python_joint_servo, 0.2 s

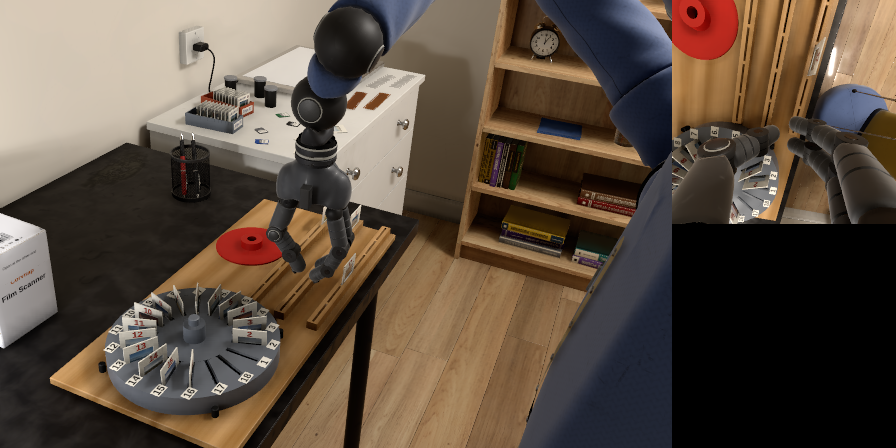R joints 128 20 -114 126 -61 22 -5, 565 2 111, 0 0 -100, -94 -33 0, 10, tips 0 -17 176, 15 16 178, -15 15 178. Torso joints 459. Camera 64 754 700, 45 -74 -50, -83 -55 7
arm.servo_j([2.226, 0.344, -1.998, 2.200, -1.065, 0.386, -0.085])
arm.gripper.move(0.010)
arm.move_thumb(0.000, -0.017, 0.176)
arm.move_index(0.015, 0.016, 0.178)
arm.move_middle(-0.015, 0.015, 0.178)
torso.move(0.459)

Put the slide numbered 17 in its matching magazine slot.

arm.servo_j([2.246, 0.437, -2.034, 2.257, -1.084, 0.369, -0.061])
arm.move_middle(-0.015, 0.016, 0.178)
torso.move(0.461)
